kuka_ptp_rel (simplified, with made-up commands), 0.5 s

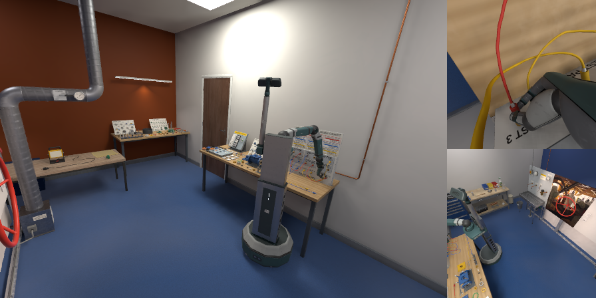R joints 44 72 89 -2 -140, 456 -429 871, 25 -78 -58, 10 61 -78, 1, tips 16 36 124, 16 59 125, 7 45 62. Torso joints 855. Base. Camera -1796 -439 1711, 82 50 -28, 53 -85 5

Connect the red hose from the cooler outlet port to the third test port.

PTP_REL {A1 0.42, A2 -0.31, A3 3.50, A4 -4.90, A5 0.03}
GRIP(7.7)
SET_thumb({thumb_x -4.0, thumb_y -35.1, thumb_z 13.9})
SET_index({index_x -5.7, index_y 34.0, index_z 14.2})
SET_middle({middle_x 0.1, middle_y -3.5, middle_z 11.0})
